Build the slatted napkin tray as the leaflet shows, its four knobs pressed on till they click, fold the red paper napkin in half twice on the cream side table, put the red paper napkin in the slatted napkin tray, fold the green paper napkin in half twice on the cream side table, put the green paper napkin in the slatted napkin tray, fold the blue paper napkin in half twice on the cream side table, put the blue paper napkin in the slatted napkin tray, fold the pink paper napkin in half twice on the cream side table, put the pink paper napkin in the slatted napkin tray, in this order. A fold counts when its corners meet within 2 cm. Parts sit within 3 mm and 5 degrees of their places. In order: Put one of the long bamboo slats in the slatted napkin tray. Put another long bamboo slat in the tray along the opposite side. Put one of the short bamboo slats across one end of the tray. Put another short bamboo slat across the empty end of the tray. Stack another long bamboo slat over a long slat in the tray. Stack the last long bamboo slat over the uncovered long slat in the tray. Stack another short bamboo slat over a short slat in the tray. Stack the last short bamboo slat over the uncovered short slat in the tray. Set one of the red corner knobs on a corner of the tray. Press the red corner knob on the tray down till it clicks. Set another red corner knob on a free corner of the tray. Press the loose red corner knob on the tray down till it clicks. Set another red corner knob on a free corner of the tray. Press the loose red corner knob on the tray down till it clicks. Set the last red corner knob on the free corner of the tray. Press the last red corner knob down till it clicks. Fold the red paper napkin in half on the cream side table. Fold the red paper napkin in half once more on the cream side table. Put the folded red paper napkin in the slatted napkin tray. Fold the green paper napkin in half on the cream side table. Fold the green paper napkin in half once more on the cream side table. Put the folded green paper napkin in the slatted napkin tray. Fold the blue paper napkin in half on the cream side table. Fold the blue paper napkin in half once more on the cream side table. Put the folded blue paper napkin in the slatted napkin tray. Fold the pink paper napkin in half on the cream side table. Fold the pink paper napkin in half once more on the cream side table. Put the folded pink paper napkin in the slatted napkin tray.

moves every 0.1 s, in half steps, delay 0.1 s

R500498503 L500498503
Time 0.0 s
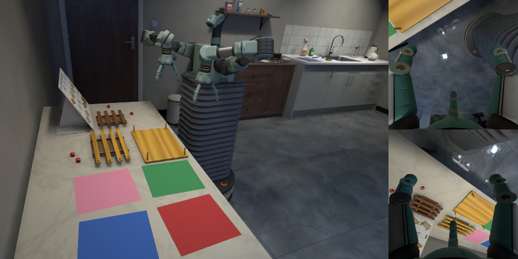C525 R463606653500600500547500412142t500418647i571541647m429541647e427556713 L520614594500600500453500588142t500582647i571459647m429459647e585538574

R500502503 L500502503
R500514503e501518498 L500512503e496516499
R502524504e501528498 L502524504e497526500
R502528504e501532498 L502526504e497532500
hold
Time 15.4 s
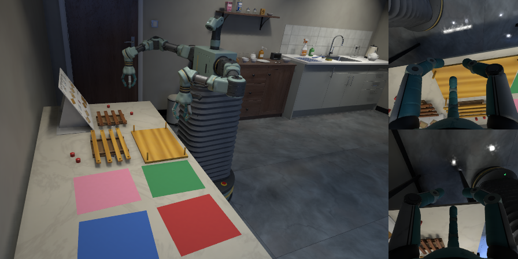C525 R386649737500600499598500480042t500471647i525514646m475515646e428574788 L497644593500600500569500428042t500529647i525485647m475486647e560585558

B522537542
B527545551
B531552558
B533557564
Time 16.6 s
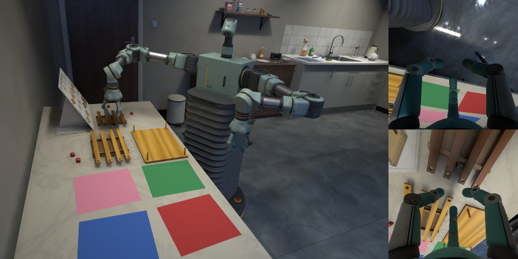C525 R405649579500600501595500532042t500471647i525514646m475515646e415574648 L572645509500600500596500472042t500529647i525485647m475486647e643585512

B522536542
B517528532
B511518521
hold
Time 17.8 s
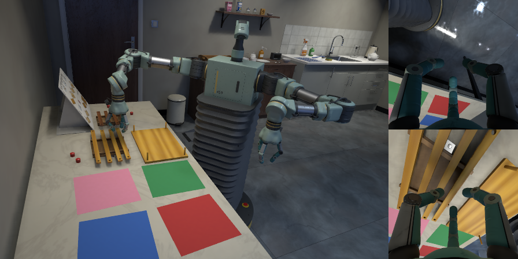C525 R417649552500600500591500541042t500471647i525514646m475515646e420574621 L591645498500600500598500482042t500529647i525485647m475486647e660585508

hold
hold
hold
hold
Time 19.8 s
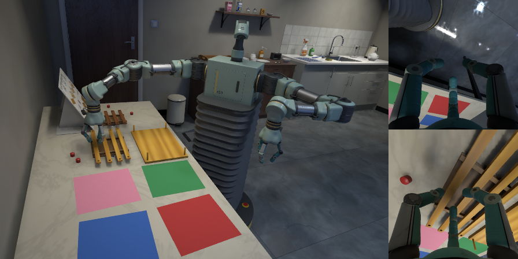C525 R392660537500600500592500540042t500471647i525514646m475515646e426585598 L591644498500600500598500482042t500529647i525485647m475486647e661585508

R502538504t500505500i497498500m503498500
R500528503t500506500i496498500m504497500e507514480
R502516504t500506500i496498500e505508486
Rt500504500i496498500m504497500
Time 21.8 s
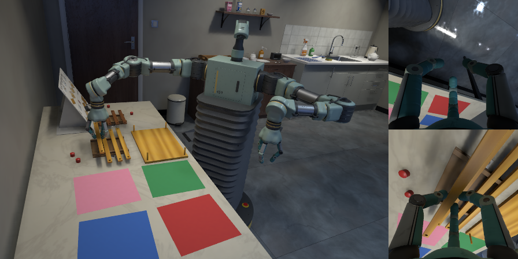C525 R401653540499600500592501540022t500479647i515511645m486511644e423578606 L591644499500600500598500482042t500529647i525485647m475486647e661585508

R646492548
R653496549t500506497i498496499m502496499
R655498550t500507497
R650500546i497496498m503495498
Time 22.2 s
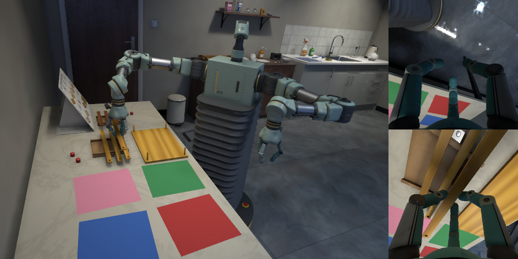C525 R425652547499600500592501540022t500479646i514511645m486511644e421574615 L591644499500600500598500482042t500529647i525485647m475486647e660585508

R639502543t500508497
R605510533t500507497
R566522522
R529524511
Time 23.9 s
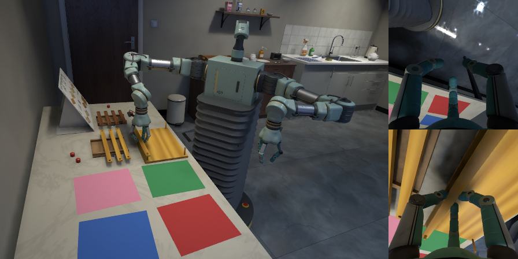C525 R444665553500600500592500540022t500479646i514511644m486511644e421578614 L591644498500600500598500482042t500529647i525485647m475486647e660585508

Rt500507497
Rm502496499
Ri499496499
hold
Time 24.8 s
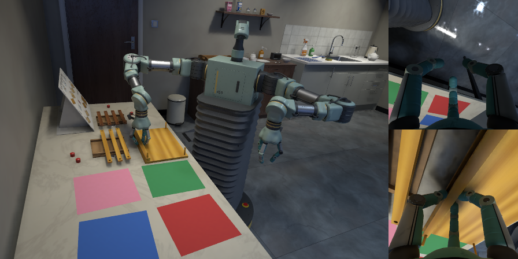C525 R444667553500600500592500540023t500478647i514512645m486511644e421579614 L591644498500600500598500482042t500529647i525485647m475486647e660585508

R487424498t500497500i504502500m496502501
R467410491t500494500i507503501m494503501
R425426477t500495500i507502502m493502502
R386454466i506501502m494501502
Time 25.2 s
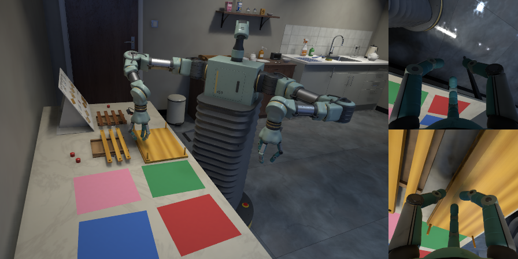C525 R441656552500600500592500540033t500473647i519514645m481514645e421574616 L591644499500600500598500482042t500529647i525485647m475486647e660585508

R356482456i504500501m495500501
R346496453
R353506456
R371514462i501500500
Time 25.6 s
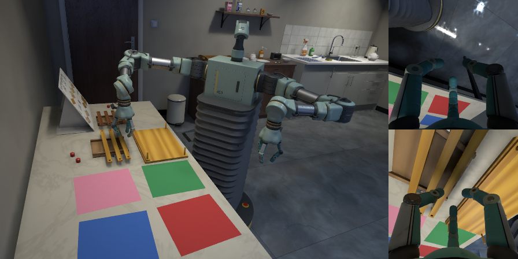C525 R419652545501600500592499540041t500471647i524514646m476514646e422576612 L590644498500600500598500482042t500529647i525485647m475486647e660585508

R412528475e511526448
R452538487e508526459
R484532495e506514475
R497518500e502512487
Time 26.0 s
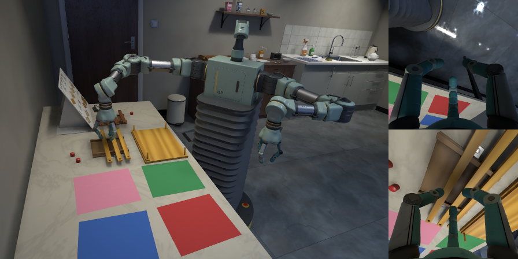C525 R404657541501600500592499540041t500471647i525514647m475514646e423580606 L590644498500600500598500482042t500529647i525485647m475486647e660585508

hold
hold
hold
hold
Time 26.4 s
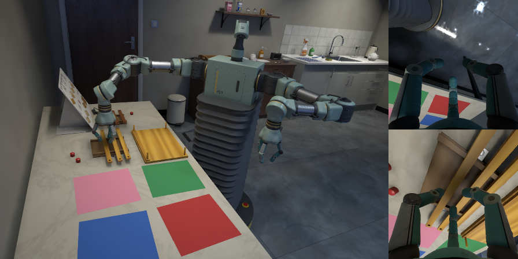C525 R404659541500600500592500540041t500471647i525514647m475514646e423580606 L591644499500600500598500482042t500529647i525485647m475486647e661585508

R503510500
R501526498
R501538498
R502540501t500504500i496498500m503498500
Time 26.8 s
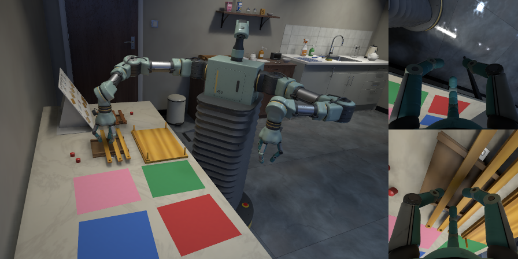C525 R404662540500600500592500540041t500471647i525514647m475514646e423582605 L591644499500600500598500482042t500529647i525485647m475486647e660585508

R500528503t500505500m504498500
R502516504t500505500i496498500m504498500
Rt500505500i496498500m504498500
R502500501t500503499i497498499m503498499
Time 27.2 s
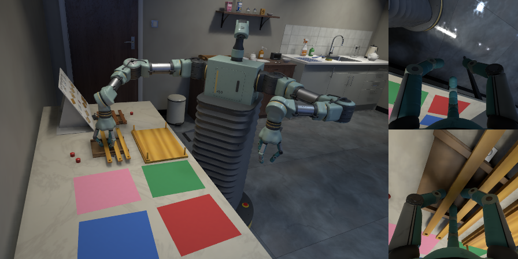C525 R404666540500600500592500540032t500476647i521512647m479512646e423584605 L590644498500600500598500482042t500529647i525485647m475486647e660585508

Rt500506498i492496497m507496497
Rt500509496i489493495m511494495
Ri491494496m509494496
Ri493494497m507494497
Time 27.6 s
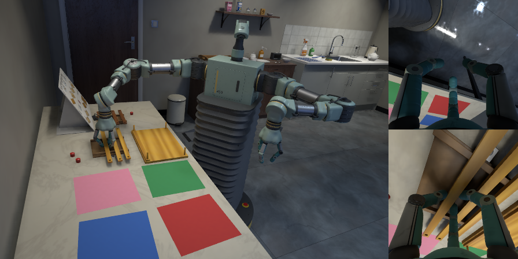C525 R404667540500600500592500540022t500479646i514510645m485510644e423584604 L591644498500600500598500482042t500529647i525485647m475486647e660585508

hold
hold
R503472502
R506444502
R528418503t500507497i498496498m502496498
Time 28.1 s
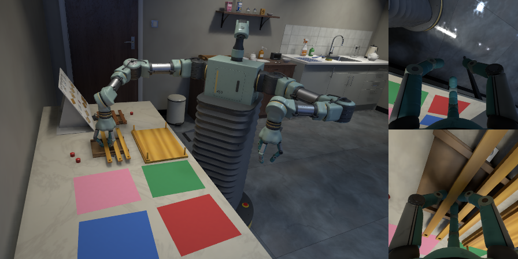C525 R404664540500600500592500540020t500478646i512510644m487510644e423583605 L590644498500600500598500482042t500529647i525485647m475486647e660585508

R558410508500498500500t500507498m502496499e496448519
R606430511500494500500i499496499e497450525
R645458515500492500500e499458514
R671480517501490498500m501496499
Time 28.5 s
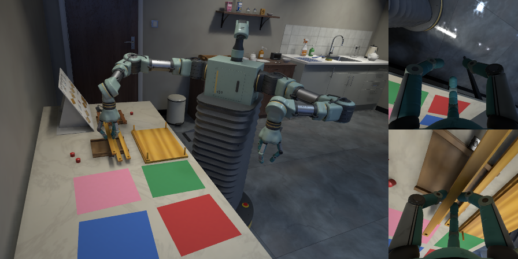C525 R418652541500600499591501542020t500478647i513510644m487510644e422575610 L591644499500600500598500482042t500529647i525485647m475486647e661585508

R681490517501490498500t500505498i500497500m500497500
R684492517501490498500t500504498i502498500m498498500
R686492518501490498500i503498500m497499500
R685492520501490498500t500503499i503499500m497499500
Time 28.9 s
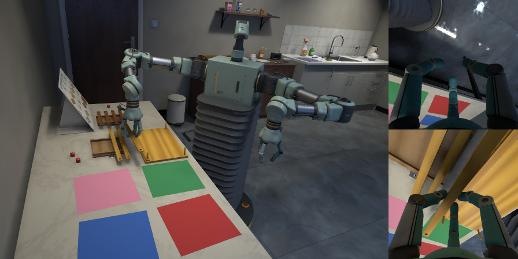C525 R447651543500600500588500547022t500478646i514510645m486511645e424571607 L591644498500600500598500482042t500529647i525485647m475486647e660585508

R685492520501490498500i502498500m498498500
R683492518501492498500t500506498i497496499m503496499e547468396
R681492517500492500500t500509496i494495497m506495497e560468382
R677492519500492500500i495495497m505495497
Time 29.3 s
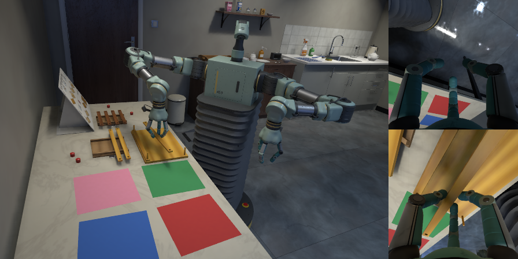C525 R478650546499600500585500552022t500478646i514510645m486510645e430566591 L591644498500600500598500482042t500529647i525485647m475486647e660585508

R670492519498490499500t500508497i496495498m504496498
R640494516500492497500t500507498i497495499m502496499
R605496513
R558498508i498496499
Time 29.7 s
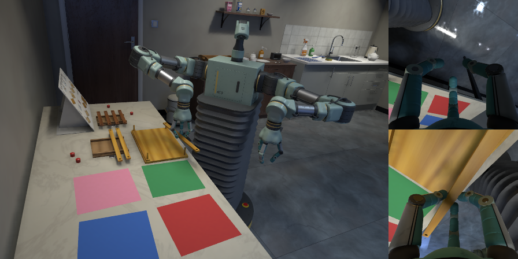C525 R500649548499600500583501556021t500478647i513510645m487510645e443562573 L591644498500600500598500482042t500529647i525485647m475486647e660585508

R528496506t500505498i500497499m500497499
Rt500504498i501498499m499498500
Rt500503499i502498500m498499501
R498498503i502499501m497499501
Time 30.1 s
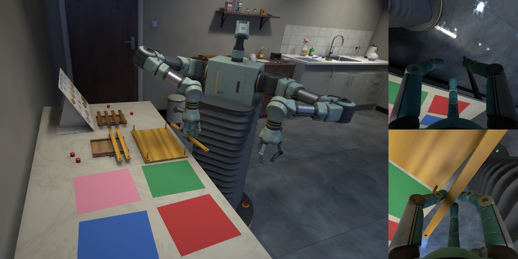C525 R506649549500600500583500556022t500478647i514511645m486511645e445562570 L591644498500600500598500482042t500529647i525485647m475486647e660585508

Ri501498500m499498500
Ri501498500m499498500
Rt500503499i502498500m498499500
R496500502t500502499i502499500
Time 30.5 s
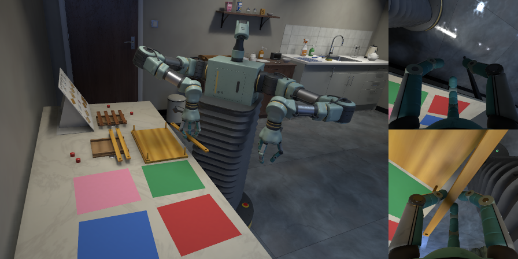C525 R506649549500600500583500556023t500478647i515511645m485511645e445562570 L591644498500600500598500482042t500529647i525485647m475486647e660585508

hold
hold
Rt500505498i498497499m502497499
Rt500506498i496496498m505496498
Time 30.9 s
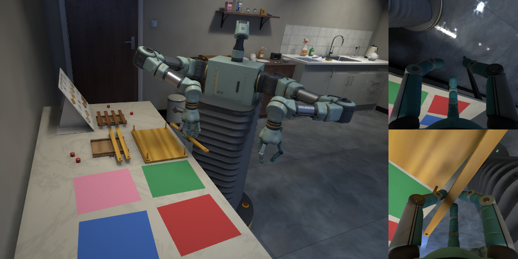C525 R505649549500600500583500556025t500478647i516511645m484511646e445562570 L591644498500600500598500482042t500529647i525485647m475486647e660585508

Rt500507498i495496498
hold
Rt500506498i498497499m502497499 B499498495
Rt500504498i500497499m500497499 B495493481
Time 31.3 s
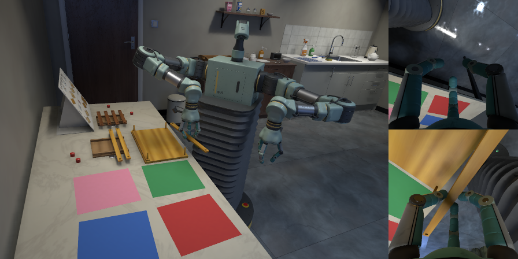C525 R505649549500600500583500555022t500479647i514511645m486511645e445562571 L590645498500600500598501481042t500529647i525485647m475486647e660585508

Rt500503499i501498500m499498500 B491486462
Ri502498500m498499500 B487481447
Rt500503499 B486478442
Rt500503499i502499501m498499501 B486480448
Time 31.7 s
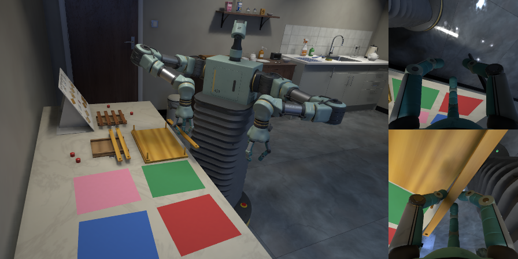C525 R493650564500600500589500545024t500478647i515511645m485511645e436562594 L571644503500600500595500469042t500529647i525485647m475486647e641585503

B490486463
Ri501498500m499498500
Rt500502499i500498500
Ri501499500m499499500
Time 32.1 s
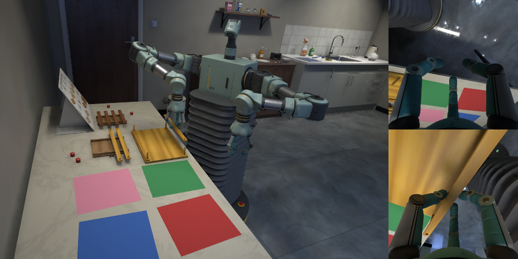C525 R488649573500600500592500539025t500478647i516511646m484511646e433562605 L562644507500600500593500463042t500529647i525485647m475486647e632585503

hold
hold
Ri500499499m500499499
Ri499498499m501499499
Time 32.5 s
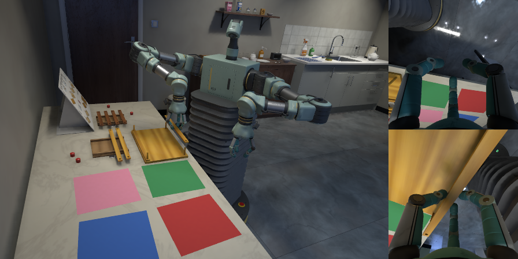C525 R488650572500600500592500539025t500478647i516511646m484511646e433562605 L562644506500600500593500463042t500529647i525485647m475486647e632585502

Rt500503499i498498499m501498499
Rt500505499i496497499m503497499
Rt500506498i495497498m505496498
Rm504497498
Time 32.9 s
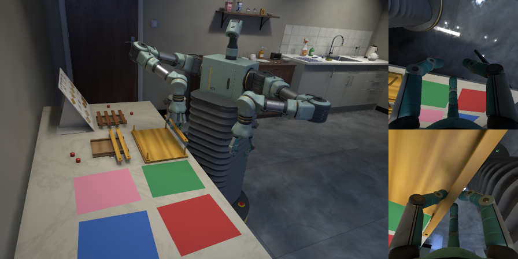C525 R488649572500600500592500539023t500478647i514511645m485511645e433562605 L562644506500600500593500463042t500529647i525485647m475486647e632585503

Rt500505498i498498499m502498499
Rt500504499i500498500m500499500
R500506503t500503499i501498500m499499501
R500520503t500502499i502498500m498499501
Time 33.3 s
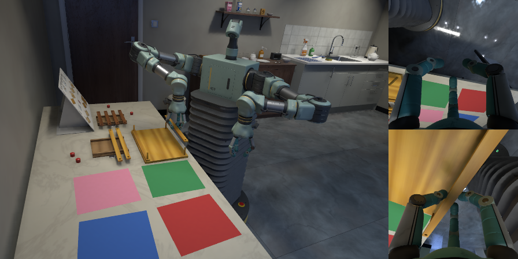C525 R488650572500600500592500539023t500478647i514511645m486511645e433562605 L562644507500600500593500463042t500529647i525485647m475486647e632585503

R500532503
R500538503500498500500i503499500m498498500
R499530502m498499500
Ri502499501m498499500
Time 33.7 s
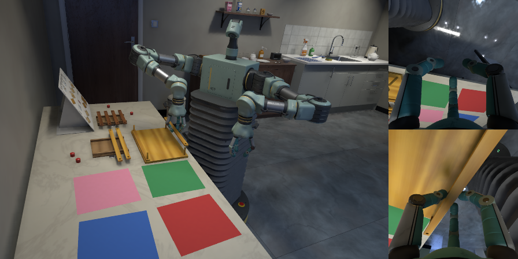C525 R488655572500600500592500540025t500478647i516511645m484511646e433567604 L562644506500600500593500463042t500529647i525485647m475486647e632585503

Ri500499500
Rt500504499i498498499m501498499
Ri497497499m502498499
R500498503
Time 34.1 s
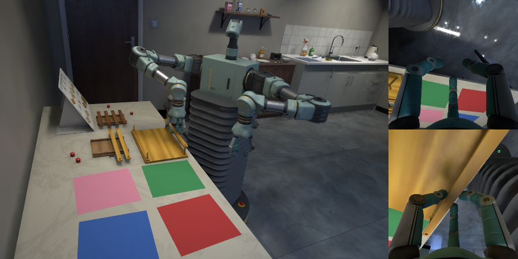C525 R488656572500600500592500540024t500478647i515511646m484511646e433568604 L562644506500600500593500463042t500529647i525485647m475486647e632585503

R500500503t500503499i499498500
R500508503i500499500m500499500
R499518502t500502499
R499528502i501499499m499499500
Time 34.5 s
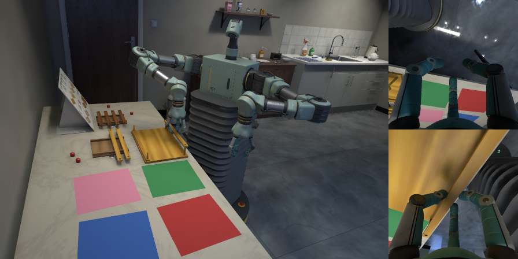C525 R488658572500600500592500540025t500478647i516511646m484511646e433569603 L562644506500600500593500463042t500529647i525485647m475486647e632585503

R499538502i501499500
R500546503t500502499
R500546503i499498500m500499500
R500532503t500503499i498498499m501498500
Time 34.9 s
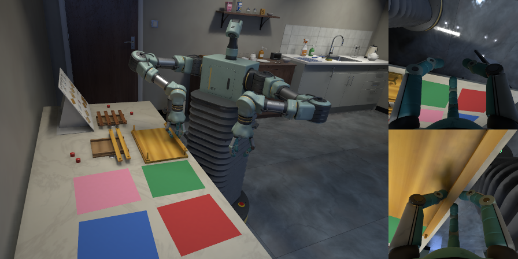C525 R488665572500600500592500540025t500478647i516512646m484512646e432575602 L562644506500600500593500463042t500529647i525485647m475486647e632585503

R500516503i497497499m502498499
Ri498498499
Ri499499499m501499499
Rt500502499i500499500m500499500
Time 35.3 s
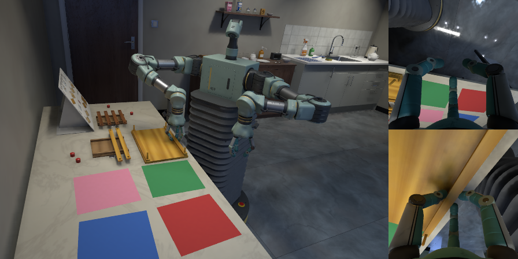C525 R488667572500600500592500540024t500478647i515511646m485511645e432577602 L562644506500600500593500463042t500529647i525485647m475486647e632585503

Ri501499500m499499500
Rt500501500i500499500
R500500503t500500501i499500500m501500500
R500486503t500498500i501501500m499501500
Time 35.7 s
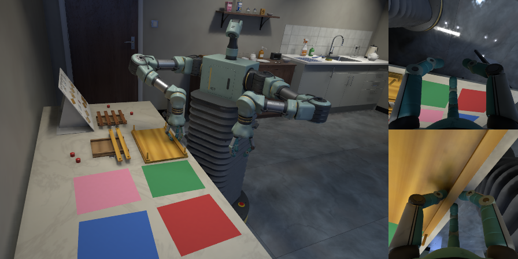C525 R488667572500600500592500540025t500478647i515512646m484512646e433577602 L562644506500600500593500463042t500529647i525485647m475486647e632585503

R500466503t500497500i503501500m498501500
R491438506t500496500i504502500m496502500
R477414511t500494500i507503500m494503500
R444418526i507502501m494502501
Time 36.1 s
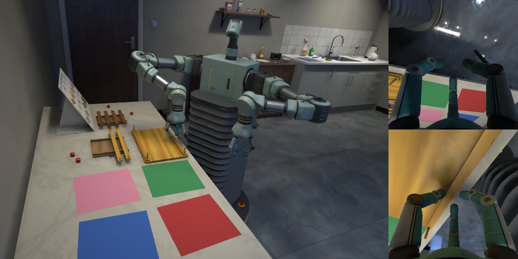C525 R487659572500600500592500540033t500473647i519514646m481514646e432570604 L562644506500600500593500463042t500529647i525485647m475486647e632585503

R402442542m495501501
R368472557t500500499
R348492564i502500500m498500500
R344498566
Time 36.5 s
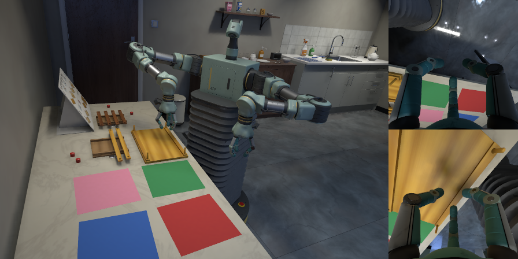C525 R469652580500600500592500540041t500471646i524515647m476515647e423566626 L562644507500600500593500463042t500529647i525485647m475486647e632585503

R345498565
R345498565
R345498565
R345498565
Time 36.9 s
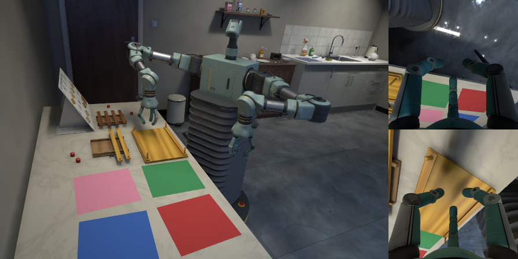C525 R440652591501600500592499540042t500471646i525515647m475515646e419570653 L562644507500600500593500463042t500529647i525485647m475486647e632585503

R344498563
R344498563
R345498565
R345498565
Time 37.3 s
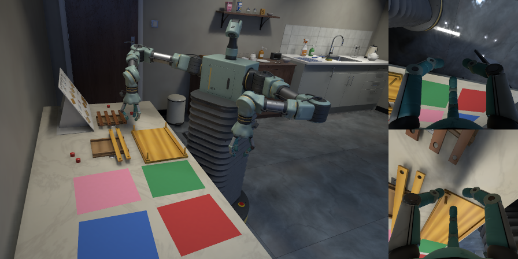C525 R417652600501600500592499540042t500471646i525515647m475515646e420575669 L562644507500600500593500463042t500529647i525485647m475486647e632585503

R348498564
R346498563e504508515
R346496563e498506493
R353502561e495504479
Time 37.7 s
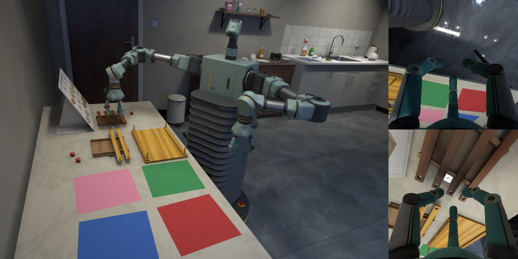C525 R391653611501600500592499540042t500471646i525515647m475515646e421577673 L562644507500600500593500463042t500529647i525485647m475486647e632585503

R367508556
R399522542
R439534525
R474534511
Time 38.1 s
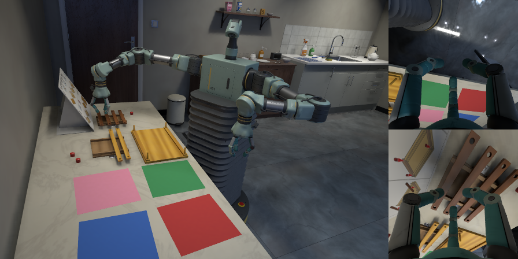C525 R373656619501600500592499540042t500471646i525515647m475515646e420579668 L562644507500600500593500463042t500529647i525485647m475486647e632585503

R495522504
hold
hold
hold
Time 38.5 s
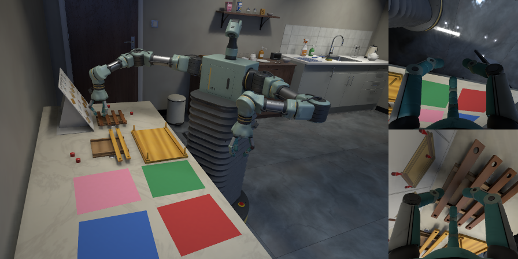C525 R371659619500600500592500540042t500471646i525515647m475515646e419581668 L562644507500600500593500463042t500529647i525485647m475486647e632585503

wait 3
R504496498
R506494499
hold
hold
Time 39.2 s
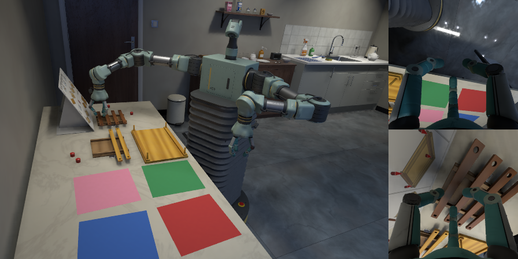C525 R372659619500600500592500540042t500471646i525515647m475515646e419581668 L562644507500600500593500463042t500529647i525485647m475486647e632585503

R503496500
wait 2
R501512498
R501526498499498502500
R501538498
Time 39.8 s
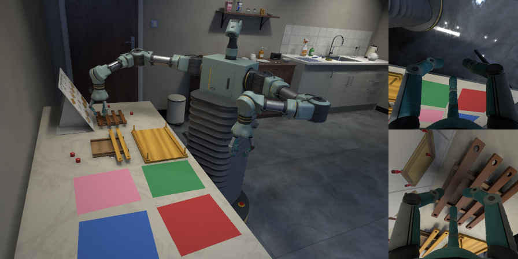C525 R372660618500600500592500540042t500471646i525515647m475515646e419581667 L562644507500600500593500463042t500529647i525485647m475486647e632585503

R501538498t500503500i496498500m503498500
R502528501t500504500m504497500
R502516501t500504500i496497500
Rt500504500i496497500m504498500
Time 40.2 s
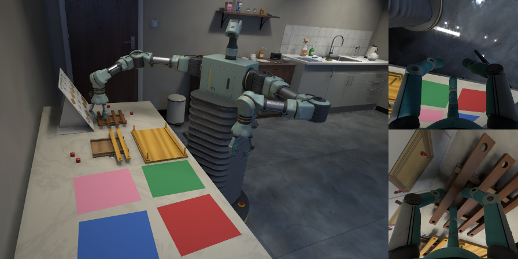C525 R372666618500600500591500541034t500475646i522513647m478512646e419584666 L562644507500600500593500463042t500529647i525485647m475486647e632585503

Rt500504500m503498500
Rt500502500i496498499m504498499
Rt500505498i492496497m507496497
Rt500508497i489494495m510494495
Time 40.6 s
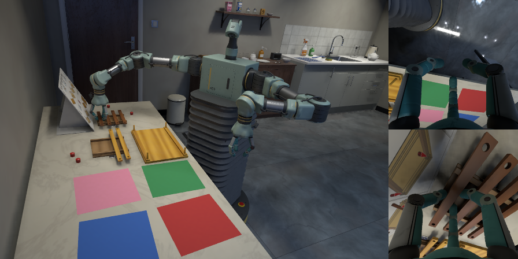C525 R372667618500600500591500541028t500477646i519511646m481511646e419584666 L562644507500600500593500463042t500529647i525485647m475486647e632585503

Ri492494496
Rt500509497i493494496m507494497
hold
R504484501
